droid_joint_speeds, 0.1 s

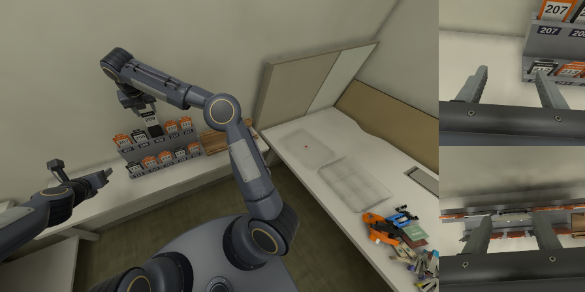R joints -22 59 43 40 -63 90 43, 616 61 299, 35 1 -94, 2 -100 0, 53. L joints -5 0 -16 133 40 -7 119, 458 289 189, 77 1 -64, 1 -100 1, 65. Torso joints 496. Base. Camera 43 -28 684, 58 -24 -78, -39 -92 0

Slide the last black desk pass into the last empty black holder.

[-0.01, 0.07, -0.02, -0.10, -0.01, -0.02, -0.05, 0.57, 0.00, 0.00, 0.00, 0.00, 0.02, 0.00, -0.01, 0.41, 0.000, 0.000, 0.000, 0.00]
